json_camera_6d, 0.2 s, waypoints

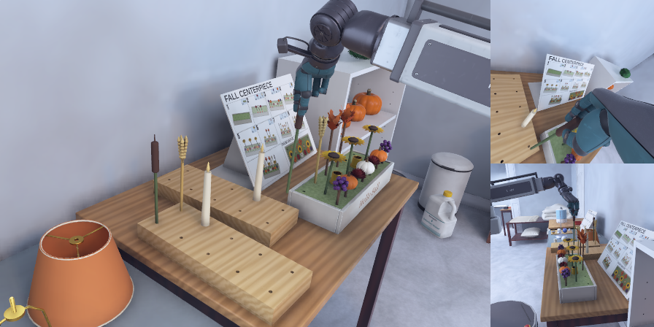R 126 -123 917, -9 90 42, 0 -42 91, 11, tips 16 35 122, 24 63 122, 6 61 123, -9 30 74, -18 31 66. Base. Camera 579, 9 -90 -42
{"arm": {"position": [0.126, -0.123, 0.917], "rotation": [-0.996, -0.085, -0.040, -0.001, -0.422, 0.907], "gripper": 0.011, "thumb": [0.016, 0.035, 0.122], "index": [0.024, 0.063, 0.122], "middle": [0.006, 0.061, 0.123], "ring": [-0.009, 0.030, 0.074], "little": [-0.018, 0.031, 0.066]}, "base": [0.000, 0.000, 0.000]}

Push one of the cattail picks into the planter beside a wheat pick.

{"arm": {"position": [0.172, -0.157, 0.965], "rotation": [-0.994, -0.053, -0.094, -0.062, -0.433, 0.899], "gripper": 0.000, "thumb": [0.015, 0.038, 0.121], "index": [0.024, 0.063, 0.122], "middle": [0.006, 0.058, 0.122], "ring": [-0.009, 0.030, 0.073], "little": [-0.017, 0.031, 0.067]}, "base": [0.000, 0.000, 0.000]}
